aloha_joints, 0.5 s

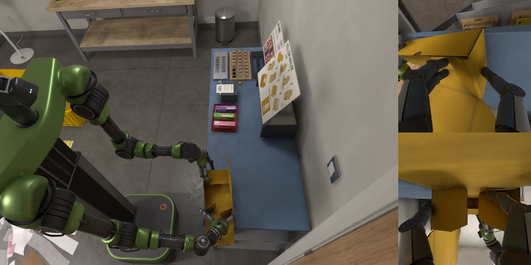R joints 2 11 66 -105 44 -24, 601 -44 830, 6 86 -51, -99 2 -10, 126, tips 0 -67 146, 12 47 147, -12 106 125. L joints -9 -1 105 -19 -79 -87, 544 135 870, 34 -42 -84, 30 90 -33, 59, tips 0 39 146, 12 -37 147, -12 -37 147. Torso joints 667. Base. Camera 620 -424 2155, -10 54 -83, 100 4 -9
[-0.151, -0.021, 1.840, -0.332, -1.384, -1.515, 0.47, 0.000, 0.039, 0.146, 0.012, -0.037, 0.147, -0.012, -0.037, 0.147, 0.032, 0.195, 1.155, -1.824, 0.761, -0.415, 1.00, 0.000, -0.067, 0.146, 0.012, 0.047, 0.147, -0.012, 0.106, 0.125, 0.667, 0.000, 0.000, 0.000]

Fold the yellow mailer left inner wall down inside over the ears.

[-0.208, 0.016, 1.808, -0.403, -1.556, -1.078, 0.45, 0.000, 0.036, 0.145, 0.012, -0.038, 0.147, -0.012, -0.037, 0.147, 0.025, 0.193, 1.135, -1.823, 0.766, -0.447, 0.89, 0.000, -0.047, 0.150, 0.012, 0.043, 0.147, -0.012, 0.106, 0.124, 0.667, 0.000, 0.000, 0.000]
